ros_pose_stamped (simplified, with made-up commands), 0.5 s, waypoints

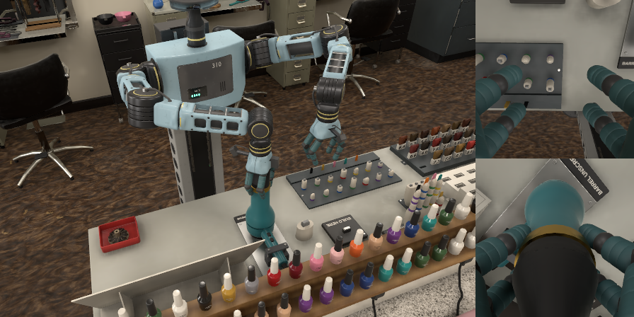R 515 -7 195, 0 0 -100, -65 76 0, 36, tips 19 -26 130, 19 26 130, -19 26 130, -19 -26 130. L 516 208 236, 0 0 -100, -10 -100 0, 52, tips 19 34 131, 19 -34 131, -19 -34 131, -19 34 131. Base. Camera 1233 -399 929, -72 33 -61, 44 90 -4
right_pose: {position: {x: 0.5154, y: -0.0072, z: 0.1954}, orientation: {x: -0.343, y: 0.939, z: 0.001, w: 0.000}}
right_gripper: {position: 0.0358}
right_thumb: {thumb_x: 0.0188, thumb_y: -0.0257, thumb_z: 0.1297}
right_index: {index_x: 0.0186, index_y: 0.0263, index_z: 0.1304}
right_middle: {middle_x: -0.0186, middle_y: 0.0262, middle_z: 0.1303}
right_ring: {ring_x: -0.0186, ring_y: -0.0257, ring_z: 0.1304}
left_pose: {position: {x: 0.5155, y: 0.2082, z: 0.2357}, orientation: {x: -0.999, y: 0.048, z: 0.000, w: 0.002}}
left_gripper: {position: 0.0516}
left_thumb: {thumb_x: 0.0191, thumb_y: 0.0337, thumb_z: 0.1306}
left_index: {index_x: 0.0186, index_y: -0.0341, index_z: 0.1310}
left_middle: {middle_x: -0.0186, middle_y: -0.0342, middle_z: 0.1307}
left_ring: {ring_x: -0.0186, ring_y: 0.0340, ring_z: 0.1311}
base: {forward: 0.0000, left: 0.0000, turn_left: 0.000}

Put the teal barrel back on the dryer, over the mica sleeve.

right_pose: {position: {x: 0.5155, y: -0.0071, z: 0.2046}, orientation: {x: -0.134, y: 0.991, z: 0.001, w: 0.000}}
right_gripper: {position: 0.0402}
right_thumb: {thumb_x: 0.0189, thumb_y: -0.0293, thumb_z: 0.1298}
right_index: {index_x: 0.0186, index_y: 0.0297, index_z: 0.1304}
right_middle: {middle_x: -0.0186, middle_y: 0.0295, middle_z: 0.1304}
right_ring: {ring_x: -0.0186, ring_y: -0.0293, ring_z: 0.1304}
left_pose: {position: {x: 0.5158, y: 0.2085, z: 0.2357}, orientation: {x: -0.999, y: 0.048, z: 0.000, w: 0.002}}
left_gripper: {position: 0.0519}
left_thumb: {thumb_x: 0.0191, thumb_y: 0.0336, thumb_z: 0.1306}
left_index: {index_x: 0.0186, index_y: -0.0347, index_z: 0.1310}
base: {forward: 0.0000, left: -0.0002, turn_left: 0.000}
